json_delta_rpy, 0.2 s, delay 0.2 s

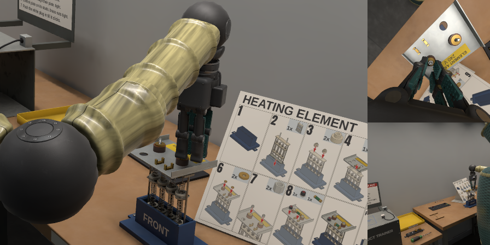R 743 -364 214, -1 0 -100, 76 65 -1, 16. Camera 169 -1254 646, 49 80 -34, 86 -50 9

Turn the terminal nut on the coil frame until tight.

{"arm": {"position": {"x": 1.5, "y": 4.4, "z": 0.1}, "rotation": {"roll": 0.0, "pitch": -0.1, "yaw": 15.6}, "grip": 0.14}}
